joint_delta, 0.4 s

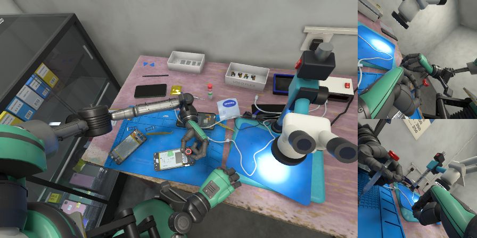R joints 24 21 -61 106 -42 -53 67, 495 46 49, 60 10 -79, 76 24 61, 0, tips 13 40 123, 21 48 125, 4 50 125, -12 51 122, -28 53 109. L joints 39 35 -39 60 127 -96 -20, 409 146 82, -81 -57 -15, -58 82 3, 0, tips 18 -38 105, 19 -54 107, 7 -45 63, -10 -43 56, -22 -41 51. Torso joints 245. Camera 362 -77 694, 13 52 -84, 88 -45 -15

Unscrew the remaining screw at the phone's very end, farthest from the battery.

R500500500500500500500501t502503500i501503500m500500500r500500500l500501500 L496505503508503501504500t502485491i503515489m500500500r500500500l501500501
